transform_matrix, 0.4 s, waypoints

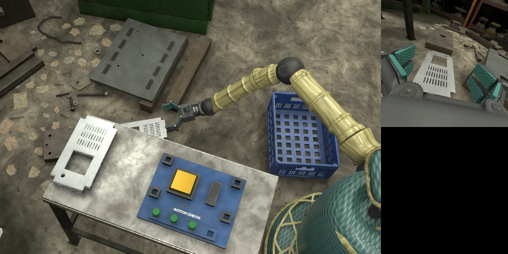R 983 -129 130, 69 69 -23, 71 -71 1, 112. Base. Camera 311 658 1927, 26 -40 -88, -81 -58 2
matrix: 0.155 0.707 0.690 0.983 0.173 -0.707 0.686 -0.129 0.973 0.013 -0.231 0.130; gripper: 0.112
base: 0.000 0.000 0.000

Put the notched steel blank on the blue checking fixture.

matrix: 0.154 0.707 0.690 0.986 0.168 -0.707 0.687 -0.126 0.974 0.010 -0.228 0.092
